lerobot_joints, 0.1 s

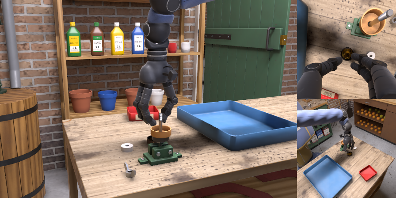R joints 124 22 -121 102 -67 27 89, 767 -77 84, 0 0 -100, 23 97 0, 24, tips 0 -24 176, 15 23 178, -15 23 178. Torso joints 455. Camera 177 543 352, 69 -68 -24, -70 -71 0
{"j1.pos": 124.2, "j2.pos": 22.4, "j3.pos": -120.9, "j4.pos": 101.6, "j5.pos": -67.5, "j6.pos": 27.3, "j7.pos": 89.5, "grip.pos": 16, "thumb_x.pos": 0.0, "thumb_y.pos": -23.5, "thumb_z.pos": 175.9, "index_x.pos": 15.2, "index_y.pos": 22.7, "index_z.pos": 177.9, "middle_x.pos": -15.2, "middle_y.pos": 23.3, "middle_z.pos": 177.8, "t1.pos": 455.4}

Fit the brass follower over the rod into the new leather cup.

{"j1.pos": 124.0, "j2.pos": 22.5, "j3.pos": -120.9, "j4.pos": 101.9, "j5.pos": -67.3, "j6.pos": 26.9, "j7.pos": 89.7, "grip.pos": 17, "thumb_x.pos": 0.0, "thumb_y.pos": -25.1, "thumb_z.pos": 176.6, "index_x.pos": 15.2, "index_y.pos": 23.2, "index_z.pos": 178.6, "middle_x.pos": -15.2, "middle_y.pos": 23.8, "middle_z.pos": 178.5, "t1.pos": 455.4}
